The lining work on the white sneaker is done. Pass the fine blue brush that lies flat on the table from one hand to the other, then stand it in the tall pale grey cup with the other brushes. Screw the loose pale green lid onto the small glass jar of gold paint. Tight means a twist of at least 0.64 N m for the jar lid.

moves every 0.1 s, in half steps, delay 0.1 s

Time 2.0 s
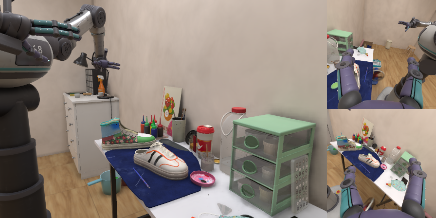C511 R450491351550527582582456464083t500450596i508549597m492549597e378473293 L441496475542508409410486458083t500550596i508451597m492451597e426446485

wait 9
R502500502500502502500
R508500505507510508500t500504500i500496500m500496500 Lt500496500i500504500m500504500
R519498511513520513500t500507500i500493500m500493500 Lt500493500i500507500m500507500
R527498518519528519500t500510497i500490497m500490497 Lt500490500i500510500m500510500
R534498525524534524500t500511493i500490493m500490493 Lt500489500i500511500m500511500
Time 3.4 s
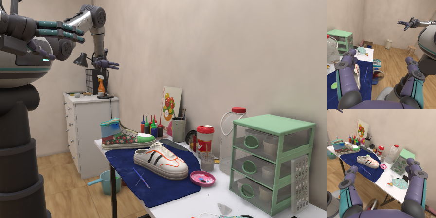C511 R453491352557525579581465453077t500455596i508544597m492544597e380472293 L441496475542508409410486458078t500545596i508456597m492456597e426446485

R536502527526538528500t500509492i500489491m500489491 Lt500491500i500511500m500511500
R534506529526538528500t500509491i500490490m500490490 Lt500492500i500511500m500511500
R532508532528536528500t500509493i500490493m500490493 Li500511500m500511500
R532510532528536528500t500510495i500490496m500490496 Lt500495500i500511500m500511500
R529512534526536530500t500508497i500490498m500490498 Lt500494500i500511500m500511500
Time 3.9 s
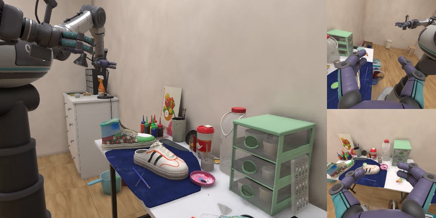C511 R463492360574525563565500424045t500470586i508527586m492527586e392467295 L441496475542508409410486458050t500533596i508472597m492472597e426446485

R525516536526536530500t500508499i500490499m500490499 Lt500493500i500512500m500512500
R523520538526536530500t500508500i500495500m500495500 Lt500492500i500512500m500512500
R521520539525534532500t500505501i500495500m500495500 Lt500492500i500511500m500511500
R515524541525534534500t500506500i500496500m500496500 Lt500491500i500506500m500506500
R511526543523534534500t500498499i500497499m500497499 Lt500490500i500505500m500505500
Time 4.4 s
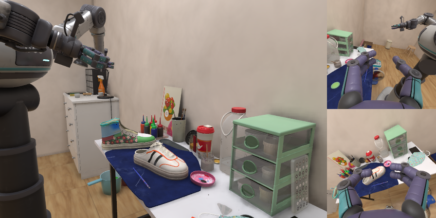C511 R469497370582537544532534412024t500481584i508517585m492517585e410465302 L441496475542508409410486458024t500523597i508487597m492487597e426446485

R507528544521534537500t500506496i500491496m500491496 Lt500489500
R503530544519532537500t500499500i500499500m500499500 Lt500494498i500506498m500506498
R498532546517532539500t500503501 Lt500485493i500513494m500513494
R494532547515532541500t500506499i500497500m500497500 Lt500497500i500499500m500499500
R488532547513530541500t500502501i500502501m500502501 Lt500494498i500502499m500502499
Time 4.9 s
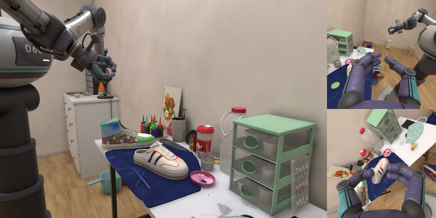C511 R470506382576559527489553416018t500484584i508513584m492513584e426463317 L441496475542508409410486458000t500508593i508497594m492497594e426446485

R484534547509528543500 Lt500504503i500493503m500493503
R478532550505528546500
R472530550503528546500
R466528549499524546500
R463526545496522546500
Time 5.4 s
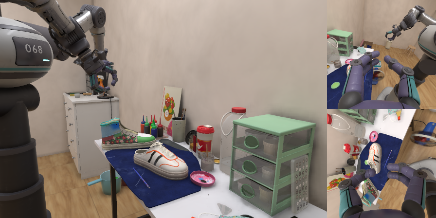C511 R463515395552584514447544428017t500486584i508514585m492514585e435463334 L441496476542508409410486458007t500510596i508491597m492491597e426446485

R467520539495518540500
R472514530494512533500
R483508517497506518500
hold
R498500500500500502500
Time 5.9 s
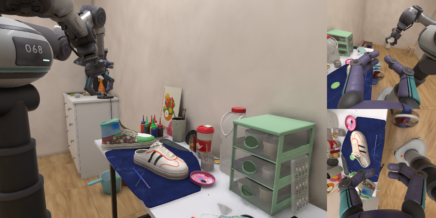C511 R456519403527596505429524434017t500486584i508514585m492514585e439465346 L441496476542508409410486458008t500510596i508491597m492491597e426446485

R500498498
hold
hold
L502502498
L506506496504502500500
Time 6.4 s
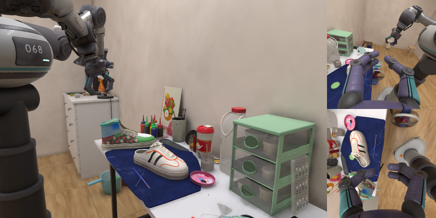C511 R456519402527596505429523434017t500486584i508514585m492514585e439465346 L441496476542508409410486458008t500510596i508491597m492491597e426446485

L514514493508504501500
L521522490510504501500
L529530486514504501500
L537538481518506501500
L542544477520506500500
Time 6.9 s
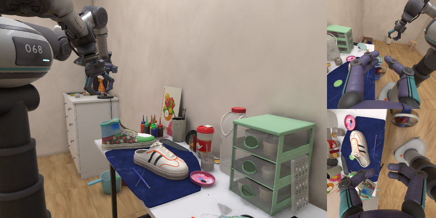C511 R456519402527596505429523434017t500486584i508514585m492514585e439465346 L446502473538517409409489460008t500510596i508491597m492491597e428447485

L550548472522506500500
L556550466524506500500
L561552461526504500500
L567554455528502500500
L568554451528502500500
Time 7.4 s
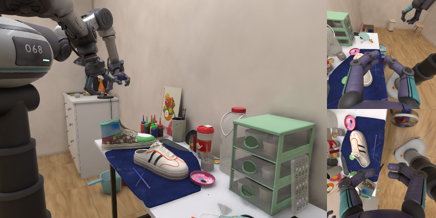C511 R456519402527596505429523434017t500486584i508514585m492514585e439465346 L461516464534536413407497463008t500510596i508491597m492491597e433449484

L570550445528500498500
L572546440528496498500
L569540435526494498500e525518490
L567532431526492500500e523518490
L563524429524490500500e523518488
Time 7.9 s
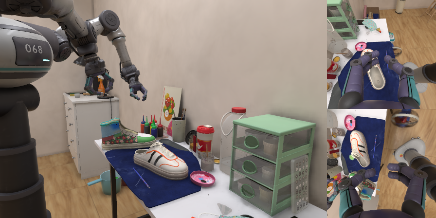C511 R456519402527596505429523434017t500486584i508514585m492514585e439465346 L480529449535556425408507461008t500510596i508491597m492491597e441454480

L557516427522488500500e523518488
L551508432524484502500e521518488
L550504442526482504500e521518486
L547500452531478506500e521518484
R500500500 L541494463531476508500e521516482
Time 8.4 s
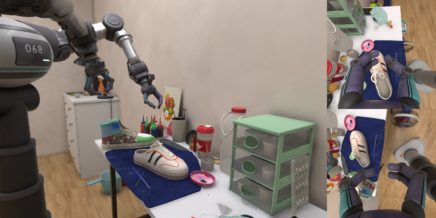C511 R456519402527596505429523434017t500486584i508514585m492514585e439466346 L496533432542573446414514452008t500510596i508491597m492491597e448459477

L530490470529476512500e519516485
L516488473527480516500e519518485
L502484476526482520500e517518485
L492480477524484522500e515516485
L482478479520488525500e513516487
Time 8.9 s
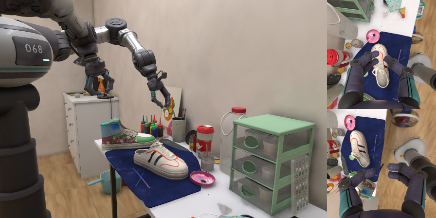C511 R456519402527596505429523434017t500486584i508514585m492514585e439465346 L500530425538589475422515439008t500510596i508491597m492491597e453463473

L477476484518490525500e511514489
L473476488516492525500e509512489
L473476490512496525500e507512491
L473476492510498523500e507510491
L475478494509498519500e506508494
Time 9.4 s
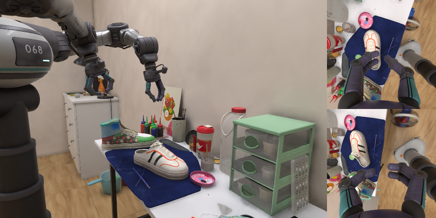C511 R456519402527596505429523434017t500486584i508514585m492514585e439466346 L494524421517598489424506436008t500510596i508491597m492491597e456467470

L478482496507500515500e506508494
L482486497505500512500e504506496
L488488499503500508500e502502498
L494494500502500506500e502502498
L498498500
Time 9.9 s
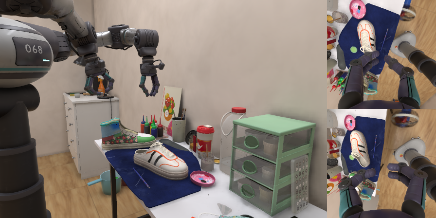C511 R456519402527596505429523434017t500486584i508514585m492514585e439466346 L489520420505600494424500435008t500510596i508491597m492491597e457469469

hold
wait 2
R498506500 L500506500
R500516500e500518500 L500516500e500518500
R500526500e500532498 L500526500e500530500
R500534500e500540498 L498534500e500538502
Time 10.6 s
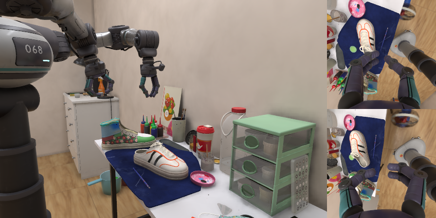C511 R456521402527596505429523434017t500486584i508514585m492514585e439467347 L489522420504600495424500435008t500510596i508491597m492491597e457470468

R500542500e500540500 L498542500e500540500
R498552500e500546502 L500552500e500546500
R498552500e502550500 L500552500e502548500
R500542500e502542500 L500542500e500542500
R500534500e500536500 L500536500e500536500
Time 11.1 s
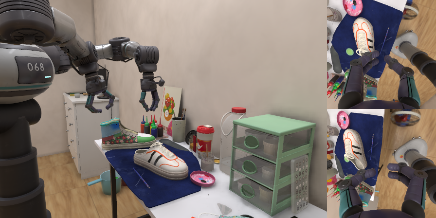C511 R456533402527596505429523434017t500486584i508514585m492514585e439479347 L489534420504600495424500435008t500510596i508491597m492491597e457482468

R500534500e500536500 L500534500e500536500
R500536500e500536500 L500534500e500536500
R500536500e500536500 L498536500e500536500
R498536500e500536500 L498536500e500536500
R498536500e500536500 L500536500e500536500
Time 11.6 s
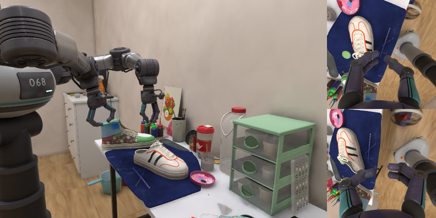C511 R456543402527596505429523434017t500486584i508514585m492514585e439489347 L489544420504600495424500435008t500510596i508491597m492491597e457492468

R500536498e500536500 L500536500e500538500
R500536500e500538500 L500536498e500538500
R500536500e500538500 L500536500e500538500
R500536500e500536500 L500536500e500536500
R500536500e500536500 L498534500e500534500
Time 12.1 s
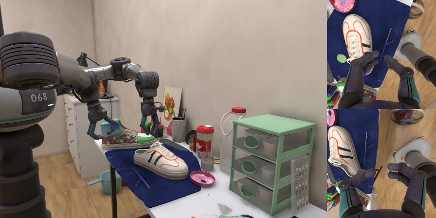C511 R456553402527596505429523434017t500486584i508514585m492514585e439499347 L489554420504600495424500435008t500510596i508491597m492491597e457502468

R498534500e500536500 L498534500e500534500
R498532500e500534500 L500534500e500536500
R500534500e500534500 L500534500e500536500
R500534500e500534500 L500532500e500534500
R500532500e500534500 L500532500e500534500
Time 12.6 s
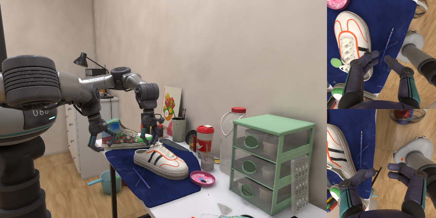C511 R456563402527596505429523434017t500486584i508514585m492514585e439508347 L489564420504600495424500435008t500510596i508491597m492491597e457511469

R500532500e500534500 L500532500e500534500
R500534500e500534500 L500534500e500534500
R500534500e500534500 L498534500e500534500
R498530500e498532500 L498530500e498532500
R498522500e498530498 L500522500e498530500
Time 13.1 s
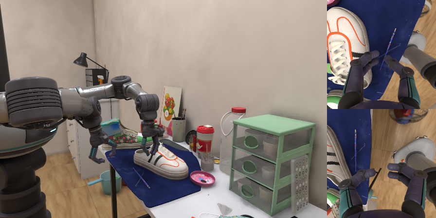C511 R456572402527596505429523434017t500486584i508514585m492514585e439518347 L489573420504600495424500435008t500510596i508491597m492491597e457520469

R500512498 L500512500e500518498
Le500506500
hold
hold
hold
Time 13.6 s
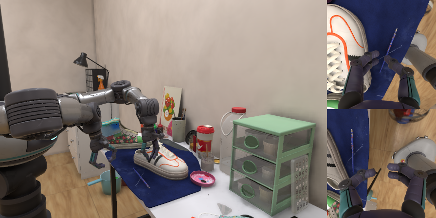C511 R456575402527596505429523434017t500486584i508514585m492514585e439522346 L489576420504600495424500435008t500510596i508491597m492491597e457524469

hold
L498516498
L498536498
L498554500
L498562500500502500500
L496560498
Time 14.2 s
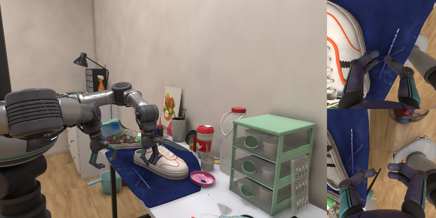C511 R456575402527596505429523434017t500486584i508514585m492514585e439522346 L489583420504600495424500435008t500510596i508491597m492491597e458527468

L496554498
L498542500
L500530500
L500520500
L500514500
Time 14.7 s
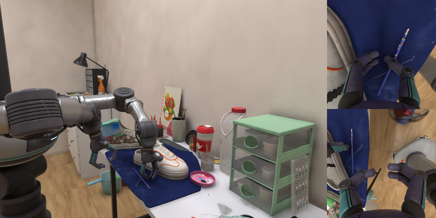C511 R456575402527596505429523434017t500486584i508514585m492514585e439522346 L488595420504600495423500436008t500510596i508491597m492491597e459532466

L500514500
L500514500500500500500
Li500499500
hold
L498512500
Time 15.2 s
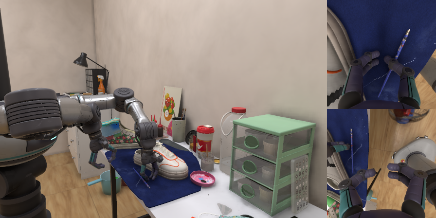C511 R456575402527596505429523434017t500486584i508514585m492514585e439522346 L488596420505600495423501436007t500510595i508491597m492491596e459533466

L498504502t500498500i500502500m500500501
L498496502t500494498i500506498m500504499
L498494502t500489495i500510496m500508497
L496496500t500491496i500508497
L492498497t500505503i500495502m500497502
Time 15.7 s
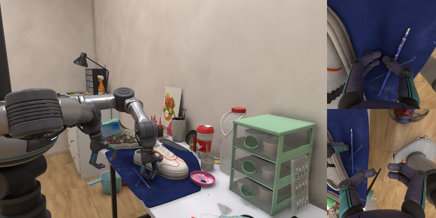C511 R456575402527596505429523434017t500486584i508514585m492514585e439522346 L488595420505600495423500436000t500505594i508496595m492494595e459532467

L485498493500502500500t500508504
L479498490500510500500t500507503
L473498488500518500500
L473500486500520500500
L475500484500520500500m500499500
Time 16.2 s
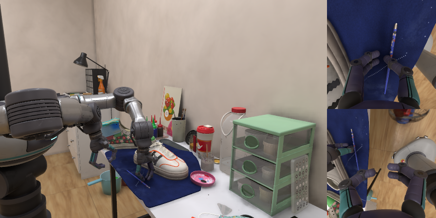C511 R456575402527596505429523434017t500486584i508514585m492514585e439522346 L484595418504600494419500442006t500509596i508491597m492492597e459532467

L476500480500520500500
L478500478500518500500
L482498475500518500500
L484498473500518500500
L488500477500516500500
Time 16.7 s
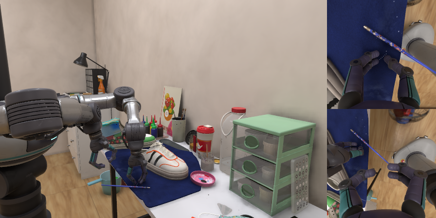C511 R456575402527596505429523434017t500486584i508514585m492514585e439522346 L478595413503600494410500457007t500510596i508491597m492491597e460531464

L493498483500514500500
L495490492
L502482500498504500500
L518478503490504499500
R500500502500498500500 L536480501482508495500
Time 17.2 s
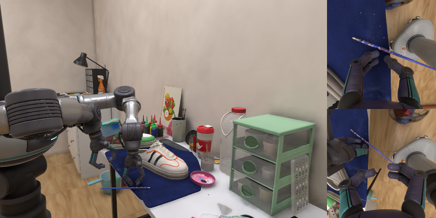C511 R456575402527596505429523434017t500486584i508514585m492514585e439522346 L476593409503600493406500466007t500510596i508491597m492491597e461530462

R508506503498492504500 L550488494475510494500
R518512505499482508500 L557494490473512492500
R527520506499472512500 L559498489471514492500
R531524508497468514500 L559500489469514492500
R535526509497466516500 L555506488471512494500
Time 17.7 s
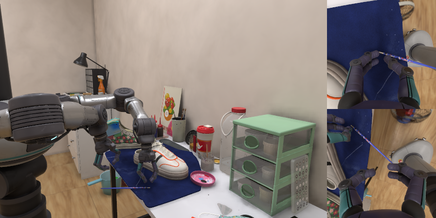C511 R459578403521598507437519425017t500486584i508514585m492514585e440525347 L489590407507596471403499476008t500510596i508491597m492491597e460533466

R535526509497464516500 L547512490477510494500
R535524507497462516500 L528520494488506495500
R535524509497464516500 L510524497
R539526515499474512500 L500520500498500500500
R542524519499484508500 L500516500
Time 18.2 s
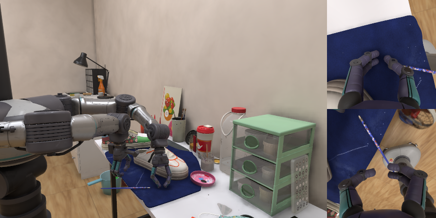C511 R468585406503600508462508408017t500486584i508514585m492514585e441533354 L499594405508589455401500483008t500510596i508491597m492491597e460539464

R535518517498492502500
R527514512500496500500 L498508500
R517508507
Lm500498502
hold
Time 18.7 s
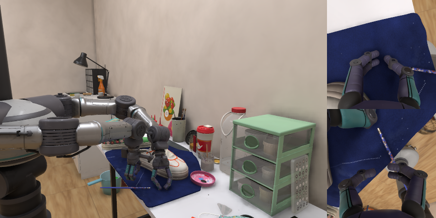C511 R476589410499600507470507405017t500486584i508514585m492514585e440539366 L500595405509589455402501483007t500510596i508491597m492492595e461540464

Lm500497502
hold
hold
Lm500497503
Lm500496503
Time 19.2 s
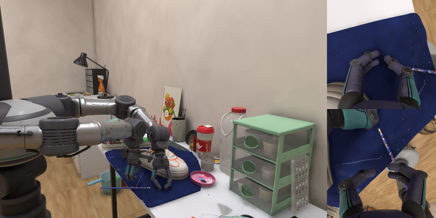C511 R476589410499600507469507405017t500486584i508514585m492514585e440539366 L500595405509589455402501483007t500510596i508491597m492492596e461540464

hold
R500502498500496500500
R499506492500484500500
R499510486498470500500 Lm500495503
R496516480498460500500
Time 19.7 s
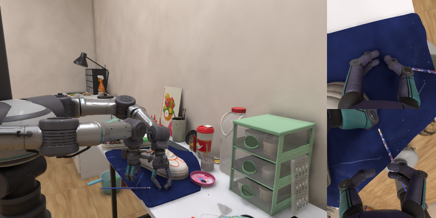C511 R476590409499600507474507404017t500486584i508514585m492514585e440539366 L500595405509589455402501483007t500510596i508491597m492492596e460540464

R496520480500458500500
R497520484500466500500 Lm500494503
R499520490500478500500
R500520494500490500500 L496508500
R500516498 Lm500493503
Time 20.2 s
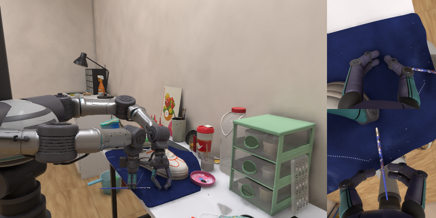C511 R475595405497600506505506400017t500486584i508514585m492514585e440542362 L500595405509589455402501483007t500510596i508491597m492492596e460540464

R500512500
R500510502
hold
hold
Lm500493504
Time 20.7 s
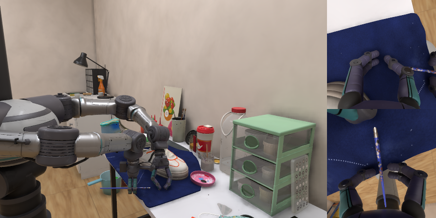C511 R475598405497600506506506400017t500486584i508514585m492514585e440544363 L499595405509589455402501483007t500510596i508491597m492491596e460540464

hold
Rt500503500i500497500m500497500
Rt500505500i500495500m500495500 Lm500492503
hold
Rt500504500i500495500m500495500
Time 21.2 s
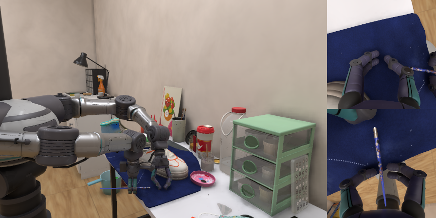C511 R475598405497600506506506400013t500488584i508512585m492512585e440544363 L499595405509589455402501483007t500510596i508491597m492492597e460540464

Rt500503500i500495500m500495500
Rt500503500i500495500m500495500
Rt500503500i500495500m500495500 Lm500491503
Rt500504500i500495500m500495500
Rt500499500i500495500m500499500
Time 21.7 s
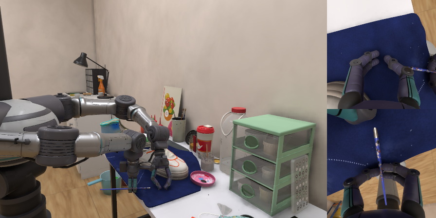C511 R475598405497600506506506400002t500493585i508505585m492506585e440544363 L499595405509589455402501483007t500510596i508491597m492491597e460540464

Rt500502498i500498499m500498499
Rt500505496i500496497m500496497
hold
Rm500496497
Rt500506496i500495497m500495497
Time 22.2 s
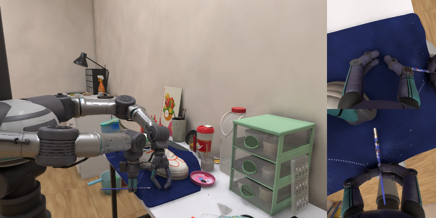C511 R475598405497600506506506400000t500493584i508504585m492504585e440544363 L499595405509589455402501483007t500510596i508491597m492491597e460540464

Rt500507496 Lm500491503
Rt500507495m500494496
Rt500508495i500494496 Lm500490503
R498500498500498500500
R494498496500494500500
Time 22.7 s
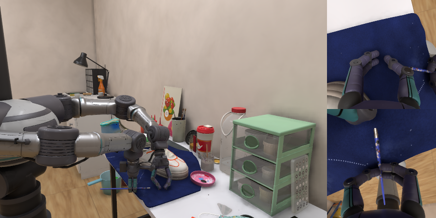C511 R475598405497600506506506400000t500493584i508504585m492504585e440544363 L499595405509589455402501483007t500510596i508491597m492491597e460540464

R488496495500492500500
R477498494500492500500 Lm500490503
R469500492
R467500494
R468500496
